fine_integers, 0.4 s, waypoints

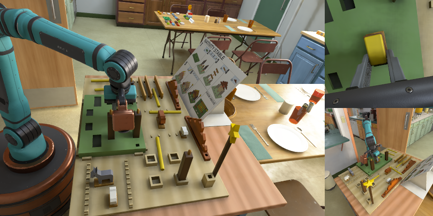R 612 -154 998, -5 21 -98, 97 26 0, 27. Base. Camera 735 -804 1530, 5 80 -60, 99 4 14
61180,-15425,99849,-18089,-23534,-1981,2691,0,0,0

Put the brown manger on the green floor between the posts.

61596,-17268,99818,-17928,-23626,-1965,0,6,5,0
